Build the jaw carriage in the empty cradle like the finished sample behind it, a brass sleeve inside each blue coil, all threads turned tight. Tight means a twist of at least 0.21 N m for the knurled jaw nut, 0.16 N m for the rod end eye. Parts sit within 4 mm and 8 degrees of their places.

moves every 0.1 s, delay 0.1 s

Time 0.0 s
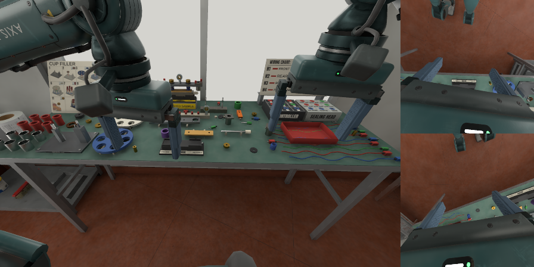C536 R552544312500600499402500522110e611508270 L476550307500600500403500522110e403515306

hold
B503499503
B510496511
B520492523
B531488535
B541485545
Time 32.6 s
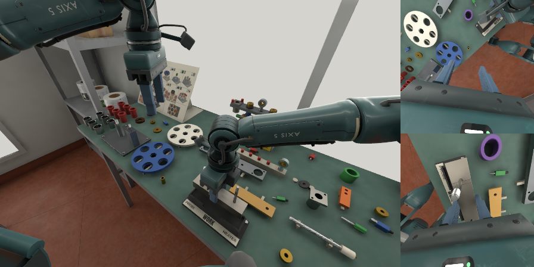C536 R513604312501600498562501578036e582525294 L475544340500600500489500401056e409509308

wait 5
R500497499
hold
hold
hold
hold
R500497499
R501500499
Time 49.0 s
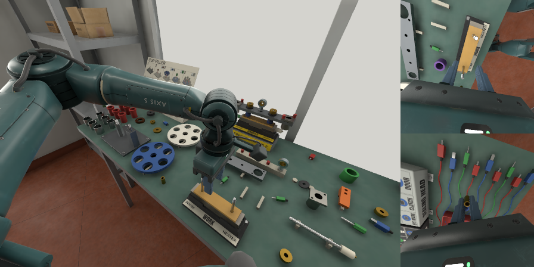C536 R686595213501600500486500401013e620552177 L504584318500600499456499410030e429520320

R459488539500492501500e496487491 L455507528500469500500
R460489540500492501500e498487495 L457516527500469501500
R460490540500492501500e500489498 L458523527500471501500
R459490540501492501500e503495503 L460529526501473500500
R458490538501493501500e505495506 L463531524501475500500
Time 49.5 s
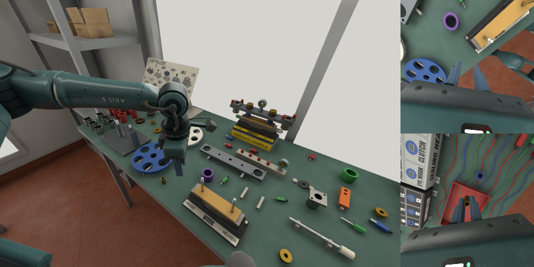C536 R667589232501600499499499400013e620547175 L483592331500600499504499400030e409526313

R457490537500493501500e506488506 L471527519501480500500
R456493535500492501500e508490510 L479521513500486501500
R455493534500492501500e509495512 L489512507500493500500
R455493533501492501500e511498518
R454493533500492501500e513498521
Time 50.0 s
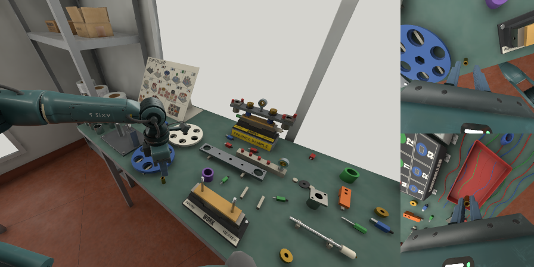C536 R643584251500600499513499401013e624543181 L472602338500600500531500405030e403530311

R454493532500492501500e514497525
R454494532500492500500e515495529
R452494531500492500500e516493533
R451495529500492501500e515493537
R451496528500492501500
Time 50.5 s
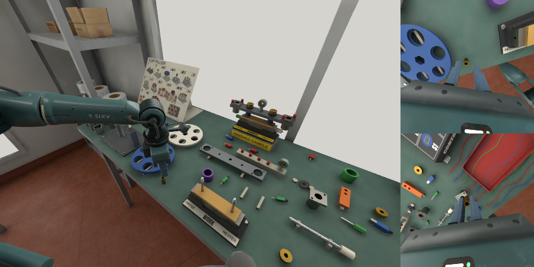C536 R619581267500600499527499404013e632540197 L472602338500600500531500405030e403530311

R450497526500492501500
R449497525500492501500
R449498524500492501500
R449498524500492500500e501486556
R449499523501492500500
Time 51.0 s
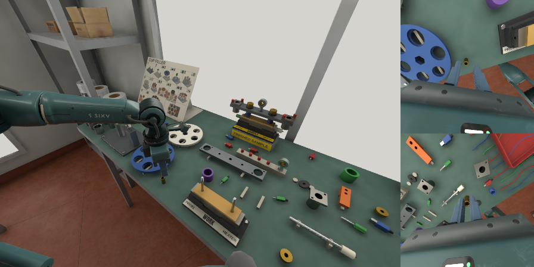C536 R592580281499600499541499409013e636535225 L472602338500600500531500405030e403530311

R449498522501492500500
R447500520500492501500
R447500520500492501500
R446502518500492501500e474490558
R445503516500492500500e469490556
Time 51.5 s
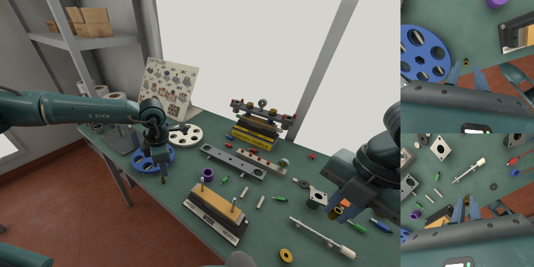C536 R564580292499600499554499416013e627529257 L472602338500600500531500405030e403530311

R446503515500493500500e465492552
R445503515500493501500e461494548
R446503515500492501500
R447503514500492500500
R455502512501493500500
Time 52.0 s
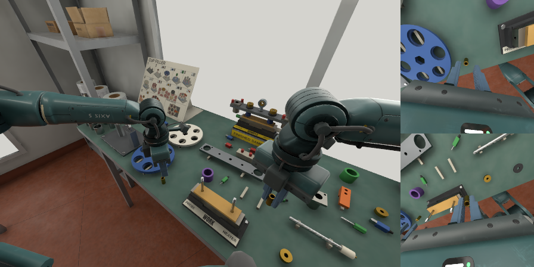C536 R535582300499600498566499424013e605526283 L472602338500600500531500405030e403530311

R466501509501495501500
R481501505
R493500502
R499500501500500500500
hold
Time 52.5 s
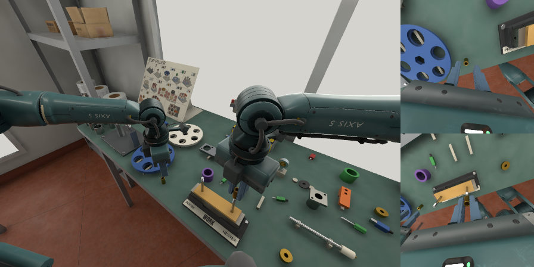C536 R522582303499600499570500428013e596526288 L472602338500600500531500405030e403530311

hold
hold
hold
R501504500 L496507499
R502508501 L492515498500499501500
R501509501 L492523498
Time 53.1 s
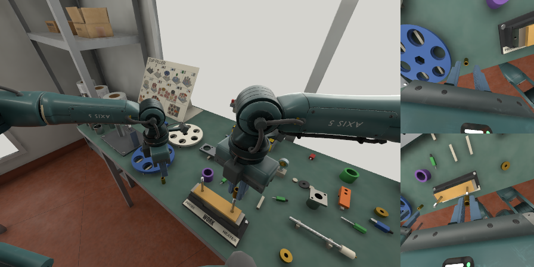C536 R523583303499600499570500428013e597527288 L471604338500600500531500405030e402531310

R501507500 L496526499
R500504499 L498523500
L500516500
L500509499
L500503500
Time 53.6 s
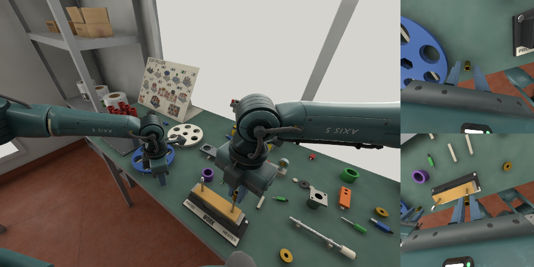C536 R523586303499600499570500428013e597528288 L469615338500600500532500405030e403536311

hold
hold
R501510501 L500500500500500500470
R501521501
R501528500
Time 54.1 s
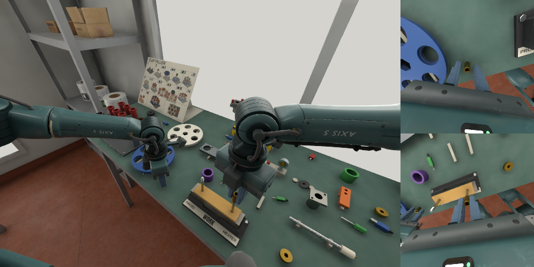C536 R523590304499600499570500428013e597530289 L469615338500600500532500405021e403536311

R501529500
R501523500
R501516501
R501508500
hold
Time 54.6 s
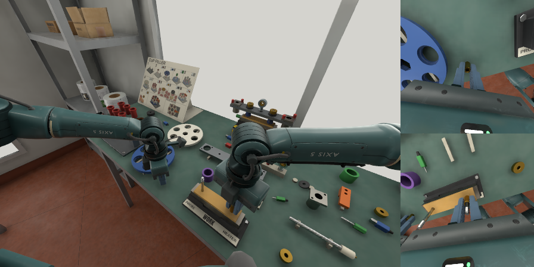C536 R523600303499600499570500428013e597536289 L469615338500600500532500405013e403536311

hold
R501500500500500499512
hold
hold
hold
hold
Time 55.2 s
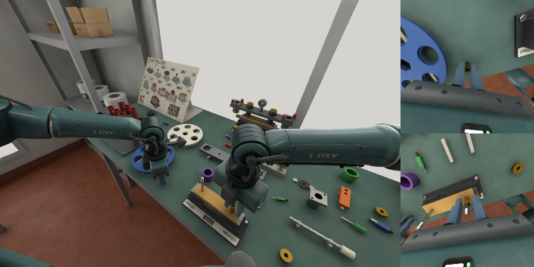C536 R523600303500600499570499428025e596536289 L469615338500600500532500405013e403536311

hold
R500486500 L500488500
R500470500 L502476499e499487498
R500455500 L508465497500503500500e501481499
R503448499 L515461494500506500500
R516452496 L527464491500509500500
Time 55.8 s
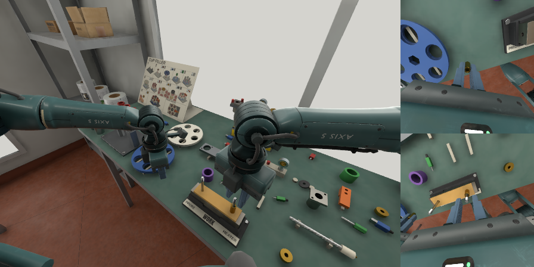C536 R523583304500600499570499428025e597527288 L472602336500600500528500404013e404529311

R532463492500500501519 L536471487500511500500
R545483490 L541475485500513500500
R553499489500501500500 L542476484500514500500
R555508488 L541476485499514500500
R556509488e540510454 L540477486499513500500
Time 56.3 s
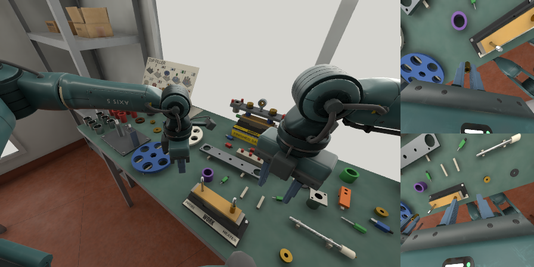C536 R550575298499600499569500428044e617526271 L495587328499600500502500400013e419522317

R555510487e537511450 L533481488500511500500
R555510486e532512447 L525486490500508500500
R554510484500501499500e527513445 L514491495500504500500
R553510482e522512442
R553509480 L501500500
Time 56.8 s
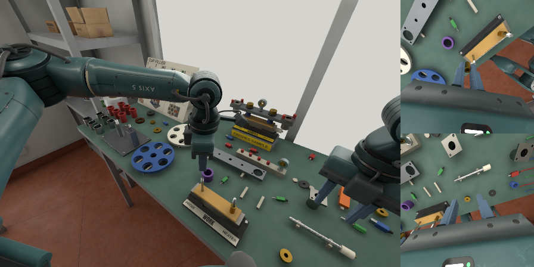C536 R576580290499600499569500427044e633533242 L504581324499600500492500400013e429519320

R553509479
R552510479500501500500 L500500500
R552510478
R552509476500501499500
R550510475
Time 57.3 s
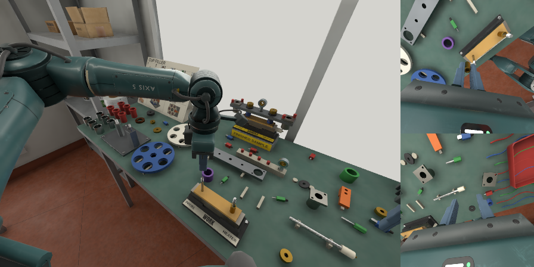C536 R603585278499600499568500427044e635538211 L504581324499600500492500400013e429519320

R550510474
R548510472
R548509470500501499500e485506460
R547510468e485507464 Le501498500
R547510468
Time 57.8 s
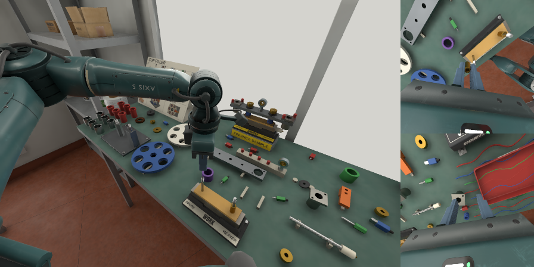C536 R632591261500600499567500426044e628542188 L504581324499600500492500400013e429519320

R546510468
R545510467500501500500
R544509465e487502479
R543510463e489504484
R542510462500500499500e490502486
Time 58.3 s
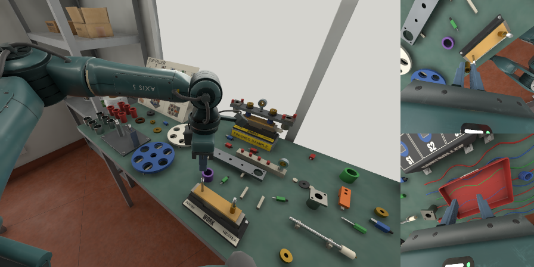C536 R653595244499600499566500425044e622542177 L504581324499600500492500400013e429519320

R541509462e491500488
R540509461500501499500e494501492
R540510460e496501495
R539509461e499501499
R532507468e500502501
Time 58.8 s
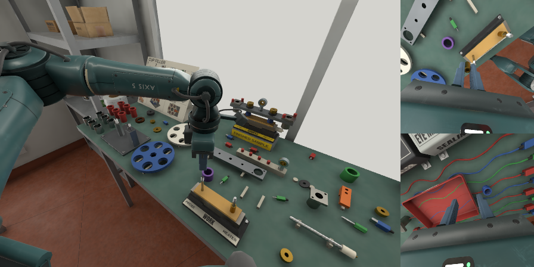C536 R675600223499600500565500424044e619542173 L504581324499600500492500400013e429518320

R523506478
R512503489
R505501496
hold
hold
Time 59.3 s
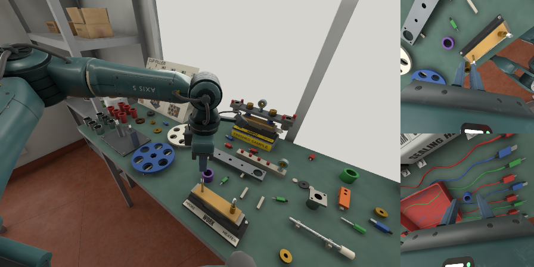C536 R681603217500600500566500425044e620544174 L504582324499600500492500400013e429519320

L499500495
L499501489
L499501488
L499502490
L499504494
L499506497
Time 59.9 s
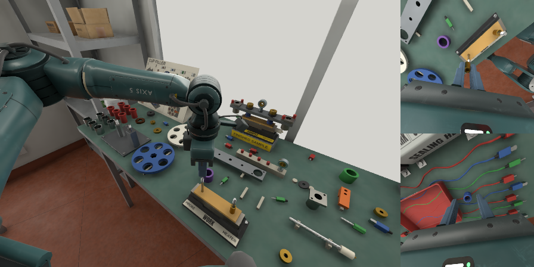C536 R681602217500600500566500425044e620544174 L504583320499600500492500400013e429519320

L500507499
L500507500
hold
L500502500500501500500
hold
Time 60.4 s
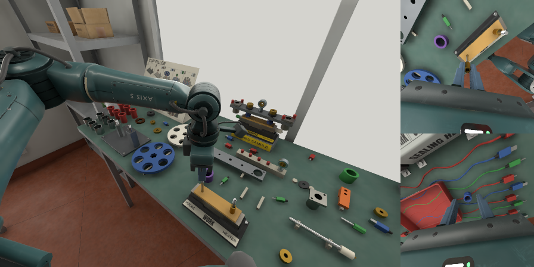C536 R681602217500600500566500425044e620544174 L503586319499600500492500400013e429520320

hold
R495507497 L500510500
R491514495 L500520500
R492521495501501500500 L500526500
R495526498 L500527500
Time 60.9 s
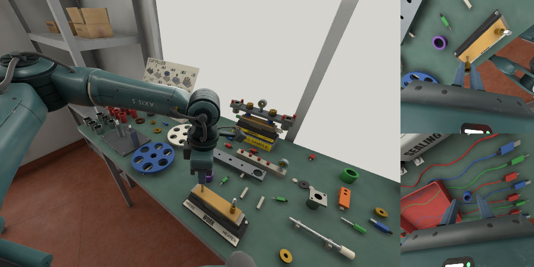C536 R678608215500600500565500424044e618544172 L503593319499600500492500400013e430524321

R498523499500500500500 L500523500
R499516500 L500516500e503504501
R500508500 L500507500
L500502500
hold
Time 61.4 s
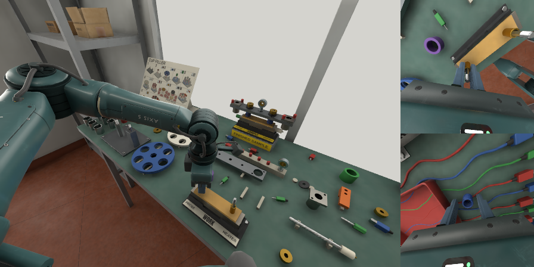C536 R678615215500600500565500424044e618545172 L503600319499600500491500400013e430526322

hold
R500500500500500500460 L500500500500500500512
R500500500500500500460
R500500500500500500460
hold
hold
